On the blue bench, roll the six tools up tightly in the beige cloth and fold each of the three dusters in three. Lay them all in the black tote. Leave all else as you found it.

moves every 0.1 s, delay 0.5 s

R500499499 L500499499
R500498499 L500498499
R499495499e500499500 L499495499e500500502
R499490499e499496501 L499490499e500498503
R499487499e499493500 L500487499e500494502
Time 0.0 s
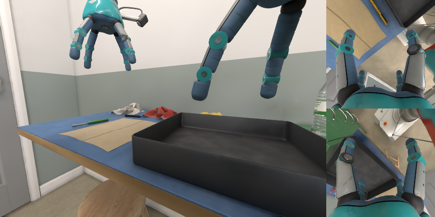C508 R528502271499600501409499542126t500427623i572500623m500572623r428500623e599454256 L469484325501600500591499458126t500573623i573500623m500427623r427500623e400444309 E525508

R500485499e499490499 L500484499e501491502
R500482499e499486499 L500481499e500488502
R500478500e499482498 L500478499e500484501
R500475499e499481498 L499475499e501483501
R500473499e499480498 L500473499e501483501
R499474499e499480498 L500475499e501483501
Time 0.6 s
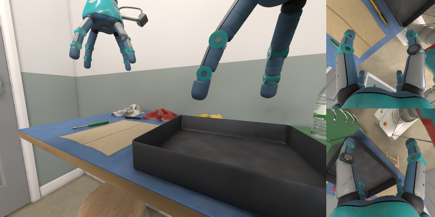C508 R527500274499600500408499540126t500427623i572500623m500572623r428500623e598452261 L467482326501600500592499461126t500573623i573500623m500427623r427500623e398443309 E525508

R499476499e499480498 L500477499e500483500
R500480499e499482498 L499479499e500483500
R500481499e500483499 L500480499e500483500
R500479500e499482499 L500479499e500483500
R500479500e499482499 L500480499e500483500
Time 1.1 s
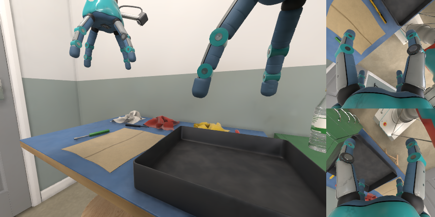C508 R526496275499600501410499543126t500427623i572500623m500572623r428500623e596451258 L467478328501600500591499458126t500573623i573500623m500427623r427500623e399443314 E525508

R499479499e499482499 L500479500e500483500
R499479499e499482499 L500479500e500484501
R500478499e500481499 L499478499e500483501
R500479499e500481499 L499479499e500482500
R499480499e500482499 L500479499e500482500
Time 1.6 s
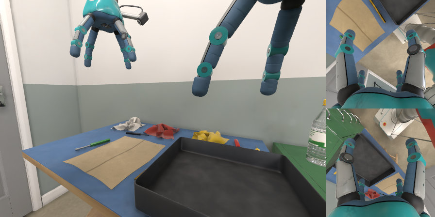C508 R523499273499600500409499542126t500427623i572500623m500572623r428500623e592456255 L463482326500600500591499458126t500573623i573500623m500427623r427500623e396449312 E525508

R499480499e500483500 L500480499e500483501
R500478500e500481499 L500478499e500482501
R500477500e500480499 L500477499e501481501
R500478499e500481499 L500478499e500482501
R499478499e500481500 L500478499e500482501
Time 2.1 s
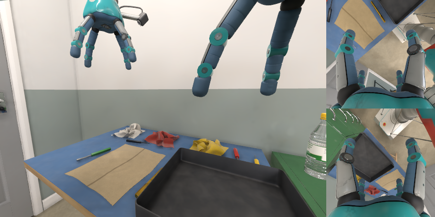C508 R526496274499600501410499543126t500427623i572500623m500572623r428500623e595452256 L466478328500600500591500458126t500573623i573500623m500427623r427500623e399446314 E525508

R499477499e500480500 L499477500e500481501
R500477499e500480499 L499477500e500481501
R500477499e500481499 L500477499e501482501
R500481499e500483500 L500481498e500484501
R500480499e500482500 L500479499e500483501
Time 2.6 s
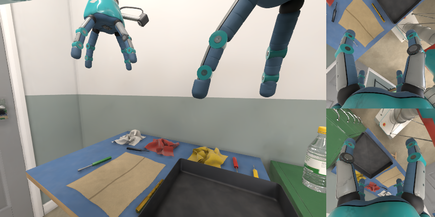C509 R524499280499600501409499541126t500427623i572500623m500572623r428500623e593456264 L464481333500600500592500460126t500573623i573500623m500427623r427500623e398450318 E525508

R500478499e500481500 L500478499e501482501
R500478499e500481500 L500479499e500482501
R499479499e500481500 L499479499e500482501
R499478499e500482500 L499478499e500483501
R499480499e500484501 L500480499e501484501
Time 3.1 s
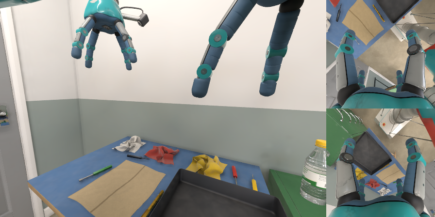C509 R525501273499600500409499542126t500427623i572500623m500572623r428500623e593459255 L465483326500600500591500459126t500573623i573500623m500427623r427500623e399454312 E525508

R500480499e500483501 L500480499e501484502
R500479499e500482500 L500478499e501483502
R499478499e500482500 L500478499e501483501
R499481499e500484501 L499481499e501486502
R500483499e501485501 L499484499e500487502
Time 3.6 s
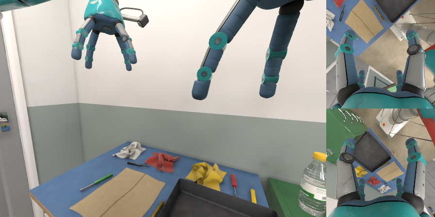C508 R525497276499600501409499542126t500427623i572500623m500572623r428500623e594455258 L466479330500600500591500458126t500573623i573500623m500427623r427500623e400451317 E525508

R500487500e501487501 L500487499e499488502
R500490500 L500490499
R499493499e500497501 L500493499e501498501
Le500501501
R500498499
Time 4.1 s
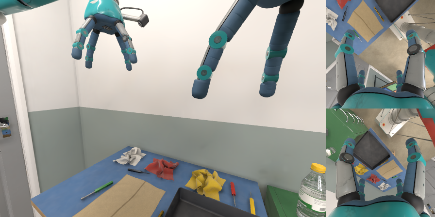C508 R525497273499600500409499542126t500427623i572500623m500572623r428500623e594457256 L466479327500600500591500458126t500573623i573500623m500427623r427500623e400453315 E525508

hold
R500498499
hold
E499504
E495523
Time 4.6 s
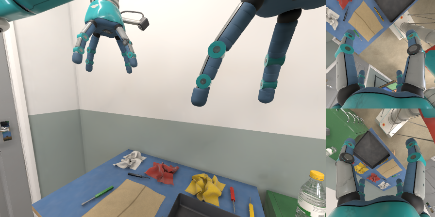C509 R530502275499600501409499542126t500427623i572500623m500572623r428500623e598463258 L470484329500600500591500458126t500573623i573500623m500427623r427500623e405460317 E525508

E488554
E481585
E477604
E477604
E482585
E489552
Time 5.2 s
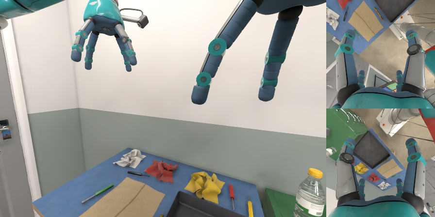C509 R530502275499600500409499542126t500427623i572500623m500572623r428500623e598463258 L470484328500600500591500459126t500573623i573500623m500427623r427500623e405459317 E524511

hold
hold
hold
hold
hold
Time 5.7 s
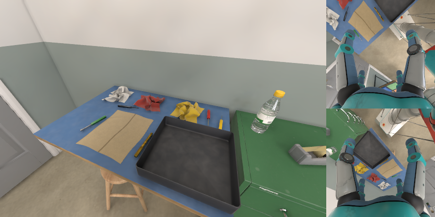C535 R520488278499600500405499532126t500427623i572500623m500572623r428500623e590448268 L455470324500600500595500468126t500573623i573500623m500427623r427500623e392445306 E518540

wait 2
B500500504
B500500510
B500500519
B500501527
L498498498 B500502533
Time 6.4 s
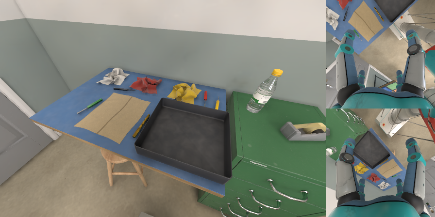C543 R519486279499600500405499530126t500427623i572500623m500572623r428500623e589447271 L454468325500600500595500470126t500573623i573500623m500427623r427500623e390444306 E517543

B500503538
B500504543
L500499500 B500505549
R499499500 L499499500 B500507555
B500508559
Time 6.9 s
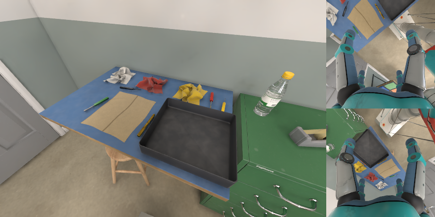C543 R519488279499600500404499528126t500427623i572500623m500572623r428500623e590449272 L452470322500600500596500473126t500573623i573500623m500427623r427500623e390446301 E517543

B500511562
R500499500 B501513567
B502515572
L499499500 B502517574
B503519576
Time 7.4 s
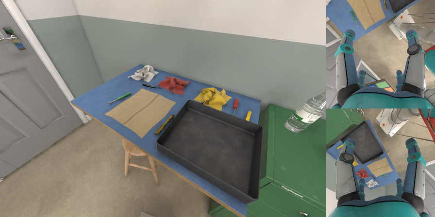C544 R517490280499600500403499525126t500427623i572500623m500572623r428500623e587450276 L448472321500600500597500476126t500573623i573500623m500427623r427500623e386447298 E517543

R500499500 B504522577
L499499500 B504524573
B504527568
B503529572
B503532570
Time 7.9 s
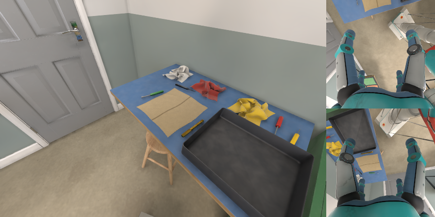C543 R511487283499600500403499524126t500427623i572500623m500572623r428500623e581448280 L442469324500600500597500477126t500573623i573500623m500427623r427500623e380445300 E517543

B503535567
B503537565
R499499500 B502540557
B502542553
B501545550
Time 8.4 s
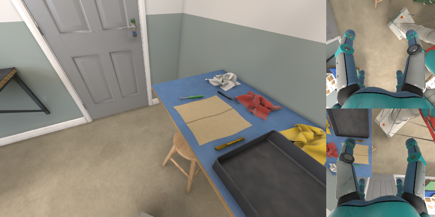C543 R515491286499600500402499520126t500427623i572500623m500572623r428500623e588451282 L445472324500600500598500481126t500573623i573500623m500427623r427500623e387448301 E517543

B501548546
B500550542
B500552537
B499554532
B499556526
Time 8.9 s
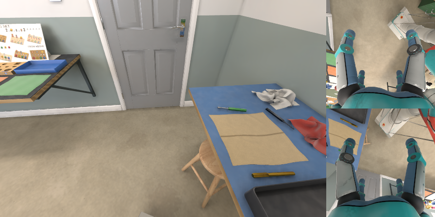C543 R518488281499600500403499525126t500427623i572500623m500572623r428500623e588449276 L450470322500600500597500475126t500573623i573500623m500427623r427500623e388446300 E517543

L500499501 B498558521
L500499501 B498559515
B497560512
B497562505
B496563499
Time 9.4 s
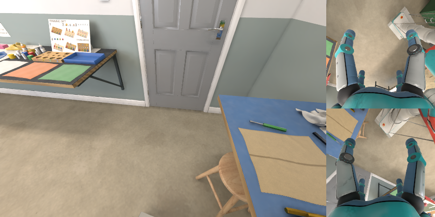C543 R516487278499600500404499527126t500427623i572500623m500572623r428500623e586448272 L449469321500600500596500473126t500573623i573500623m500427623r427500623e386445300 E517543

B495563499
B498563500
B506562509
B521563493
B533562482
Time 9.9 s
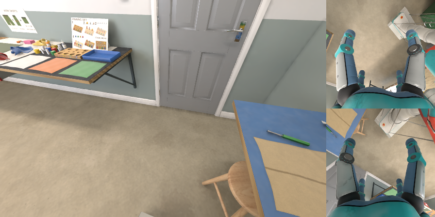C544 R518494280499600500405499530126t500427623i572500623m500572623r428500623e588454271 L452476325500600500595500470126t500573623i573500623m500427623r427500623e389451305 E517543

R506501508 L506501508 B542560479
L504500503 B550559478
B556558478
B560557478
B560556478
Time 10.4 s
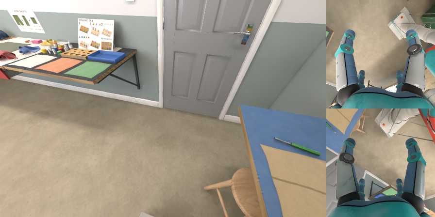C542 R521490290500600501404499529126t500427623i572500623m500572623r428500623e590450280 L455472334500600500596500471126t500573623i573500623m500427623r427500623e391447312 E517543

L502499502 B557555478
B552554478
B544554477
B534553476
B523553476
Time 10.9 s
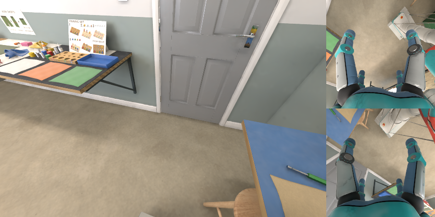C543 R522488289499600500404499529126t500427623i572500623m500572623r428500623e592448281 L455470333500600500596500472126t500573623i573500623m500427623r427500623e393445312 E517543

hold
B501553473
B498551483
B497549497
B498549483
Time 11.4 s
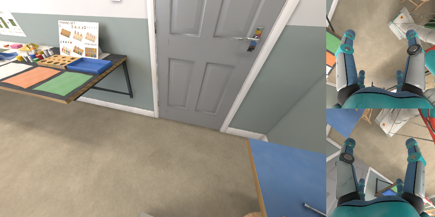C543 R519488286499600500405499531126t500427623i572500623m500572623r428500623e589449276 L453470331500600500595500470126t500573623i573500623m500427623r427500623e390445311 E517543

B498549469
B497548452
R503498497 B495546452
R502499499 L502499499 B494543462
B495541460
